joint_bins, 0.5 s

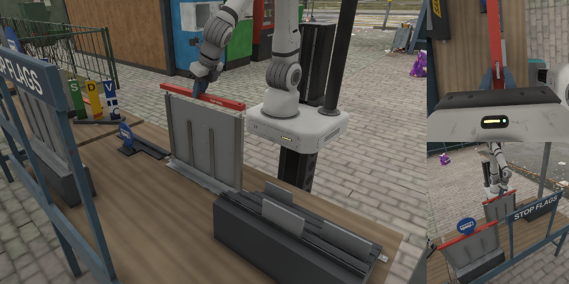R joints 1 1 129 -32 52 -75, 420 -99 1113, 3 -42 -91, -100 -8 0, 23. Torso joints 553. Base. Camera 997 616 1415, -59 -66 -48, -74 68 -3

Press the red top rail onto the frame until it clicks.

128 131 137 123 118 136 1 128 128 128 128
